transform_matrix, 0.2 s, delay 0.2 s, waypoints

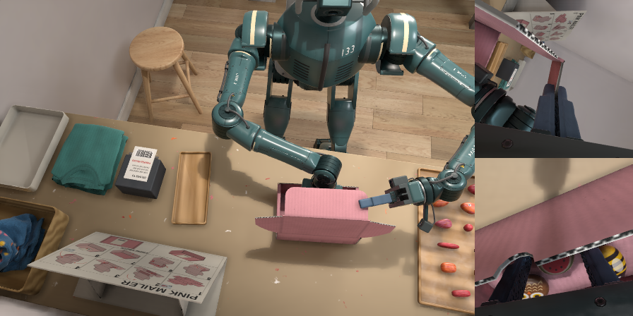R 520 4 16, 20 -3 -98, 15 99 0, 57. L 570 94 234, 27 -96 -6, 24 0 97, 2. Base. Camera 892 -121 1114, -43 -11 -90, -10 99 -7
right matrix: -0.969 0.145 0.200 0.520 0.142 0.989 -0.029 0.004 -0.202 0.000 -0.979 0.016; gripper: 0.057
left matrix: 0.932 0.239 0.272 0.570 0.280 0.004 -0.960 0.094 -0.231 0.971 -0.063 0.234; gripper: 0.002
base: 0.000 0.000 0.000

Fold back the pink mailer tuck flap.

right matrix: -0.970 0.149 0.193 0.519 0.146 0.989 -0.030 0.003 -0.195 -0.001 -0.981 0.006
left matrix: 0.960 -0.085 0.266 0.570 0.265 -0.018 -0.964 0.095 0.087 0.996 0.006 0.218; gripper: 0.000
base: 0.000 0.000 0.001
